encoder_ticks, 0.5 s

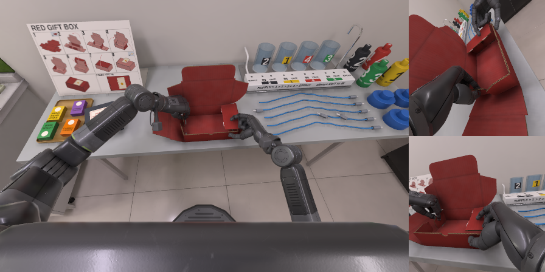R joints -9 13 -4 116 49 -39 13, 426 -110 929, 31 74 -60, 94 -13 32, 30, tips 14 17 124, 15 81 126, 6 44 72, -10 41 64, -21 39 58. L joints 40 35 -50 96 62 -56 -30, 489 90 907, 21 -3 -98, -36 93 -10, 0, tips 12 -45 123, 16 -54 125, 6 -45 63, -10 -43 56, -22 -42 51. Torso joints 378. Base. Head 0 58. Camera 57 -1 1456, 53 0 -85, 0 -100 0
1944,2191,2003,3367,2605,1603,2196,30,14,17,124,15,81,126,6,44,72,-10,41,64,-21,39,58,2505,2441,1483,3144,2754,1411,1702,0,12,-45,123,16,-54,125,6,-45,63,-10,-43,56,-22,-42,51,378,0,0,2048,2048,2708

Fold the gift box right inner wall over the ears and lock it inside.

2104,2191,1853,3414,2218,1233,2531,28,15,20,124,15,79,125,6,44,73,-10,41,64,-21,39,58,2501,2440,1478,3132,2756,1411,1695,0,24,-78,103,24,-20,104,6,-44,63,-10,-43,56,-21,-42,51,378,0,0,2048,2048,2708
